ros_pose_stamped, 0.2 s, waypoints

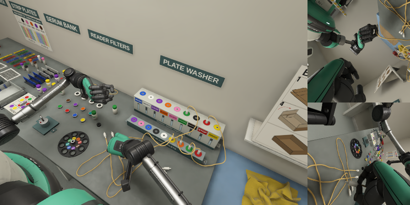R 341 -52 118, 46 11 -88, -24 97 -1, 0, tips 16 39 105, 19 52 107, 6 45 63, -10 43 56, -22 42 51. L 462 68 278, 54 -84 10, 84 54 0, 6, tips 17 -32 106, 18 -62 108, 6 -44 74, -10 -40 66, -21 -39 59. Base. Camera 77 -306 754, 63 32 -70, 51 -86 7
right_pose: {position: {x: 0.3411, y: -0.0520, z: 0.1183}, orientation: {x: -0.118, y: 0.963, z: 0.025, w: 0.242}}
right_gripper: {position: 0.0000}
right_thumb: {thumb_x: 0.0161, thumb_y: 0.0388, thumb_z: 0.1051}
right_index: {index_x: 0.0191, index_y: 0.0522, index_z: 0.1074}
right_middle: {middle_x: 0.0061, middle_y: 0.0445, middle_z: 0.0627}
right_ring: {ring_x: -0.0105, ring_y: 0.0428, ring_z: 0.0559}
right_little: {little_x: -0.0220, little_y: 0.0421, little_z: 0.0507}
left_pose: {position: {x: 0.4625, y: 0.0678, z: 0.2783}, orientation: {x: 0.321, y: 0.590, z: -0.355, w: 0.650}}
left_gripper: {position: 0.0059}
left_thumb: {thumb_x: 0.0175, thumb_y: -0.0318, thumb_z: 0.1061}
left_index: {index_x: 0.0179, index_y: -0.0619, index_z: 0.1076}
left_middle: {middle_x: 0.0063, middle_y: -0.0436, middle_z: 0.0741}
left_ring: {ring_x: -0.0098, ring_y: -0.0399, ring_z: 0.0663}
left_little: {little_x: -0.0215, little_y: -0.0387, little_z: 0.0594}
base: {forward: 0.0000, left: 0.0000, turn_left: 0.000}

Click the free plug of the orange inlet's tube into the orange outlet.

right_pose: {position: {x: 0.3815, y: -0.0276, z: 0.1444}, orientation: {x: -0.019, y: 0.943, z: 0.006, w: 0.332}}
right_thumb: {thumb_x: 0.0203, thumb_y: 0.0565, thumb_z: 0.0942}
right_index: {index_x: 0.0229, index_y: 0.0360, index_z: 0.0961}
right_middle: {middle_x: 0.0061, middle_y: 0.0443, middle_z: 0.0634}
right_ring: {ring_x: -0.0107, ring_y: 0.0431, ring_z: 0.0557}
right_little: {little_x: -0.0213, little_y: 0.0414, little_z: 0.0509}
left_pose: {position: {x: 0.4628, y: 0.0680, z: 0.2780}, orientation: {x: 0.318, y: 0.589, z: -0.358, w: 0.651}}
left_thumb: {thumb_x: 0.0175, thumb_y: -0.0317, thumb_z: 0.1062}
left_index: {index_x: 0.0182, index_y: -0.0620, index_z: 0.1075}
left_middle: {middle_x: 0.0057, middle_y: -0.0436, middle_z: 0.0739}
left_ring: {ring_x: -0.0099, ring_y: -0.0395, ring_z: 0.0661}
left_little: {little_x: -0.0213, little_y: -0.0386, little_z: 0.0594}
base: {forward: -0.0002, left: 0.0005, turn_left: 0.000}
